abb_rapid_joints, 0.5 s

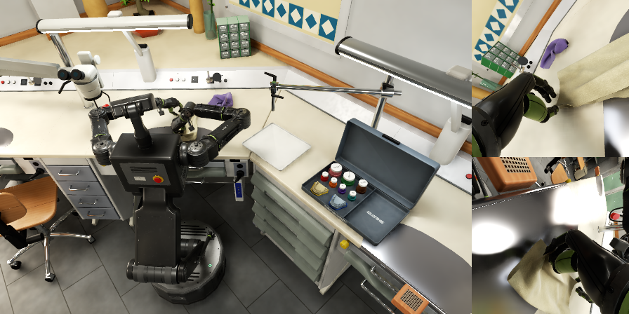R joints 89 38 -90 115 87 -55 -36, 421 -27 29, 39 -3 -92, -27 95 -15, 0, tips 15 58 115, 24 52 122, 5 43 115, -10 40 65, -22 39 57. L joints 86 32 -94 85 77 -31 1, 615 37 31, 29 -13 -95, -55 79 -27, 14, tips 15 -31 124, 23 -62 125, 6 -57 124, -10 -40 63, -22 -40 57. Torso joints 357. Base. Camera -938 -536 1235, 69 10 -71, 8 -99 -6
T_ROB_R: MoveAbsJ [88.6,37.6,-90.2,115.4,86.5,-55.2,-35.9], vmax, fine, tool0;
T_ROB_R: g_MoveTo 0.0;
T_ROB_R: Set_thumb [14.7,57.7,114.6];
T_ROB_R: Set_index [23.8,51.8,122.3];
T_ROB_R: Set_middle [5.0,42.6,115.1];
T_ROB_R: Set_ring [-9.9,40.2,65.2];
T_ROB_R: Set_little [-21.7,39.3,56.9];
T_ROB_L: MoveAbsJ [86.5,32.4,-93.7,84.7,77.0,-31.1,1.4], vmax, fine, tool0;
T_ROB_L: g_MoveTo 13.7;
T_ROB_L: Set_thumb [15.4,-30.7,124.1];
T_ROB_L: Set_index [23.3,-61.7,124.7];
T_ROB_L: Set_middle [5.8,-57.2,124.5];
T_ROB_L: Set_ring [-9.8,-40.3,63.3];
T_ROB_L: Set_little [-21.9,-39.7,56.9];
Set_torso [357.5];
Set_base [0.0,0.0,0.0];

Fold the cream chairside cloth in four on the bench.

T_ROB_R: MoveAbsJ [88.1,36.2,-89.8,114.3,87.6,-55.2,-35.3], vmax, fine, tool0;
T_ROB_R: g_MoveTo 65.9;
T_ROB_R: Set_thumb [19.4,-4.6,123.6];
T_ROB_R: Set_index [20.5,87.7,125.3];
T_ROB_R: Set_middle [6.0,66.1,123.8];
T_ROB_R: Set_ring [-9.9,40.0,66.1];
T_ROB_R: Set_little [-21.2,39.2,59.5];
T_ROB_L: MoveAbsJ [87.2,32.4,-93.8,84.0,80.5,-33.6,-2.4], vmax, fine, tool0;
T_ROB_L: g_MoveTo 27.0;
T_ROB_L: Set_thumb [14.8,-26.6,124.3];
T_ROB_L: Set_index [23.2,-68.1,125.6];
T_ROB_L: Set_middle [6.0,-67.8,125.8];
T_ROB_L: Set_ring [-9.8,-40.3,65.2];
T_ROB_L: Set_little [-20.9,-39.5,58.5];
Set_base [-0.2,0.0,0.0];
